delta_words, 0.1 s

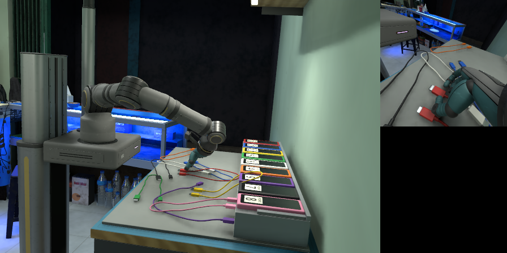R 5 382 1267, -51 86 -5, 8 11 99, 14, tips 14 21 91, 14 58 91, 5 37 62. Base. Camera 1250, 1 17 99, 100 -6 0

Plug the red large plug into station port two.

R left 3 down 11 near 2 tipnear 1 close 1t500501500i500500500m500500500
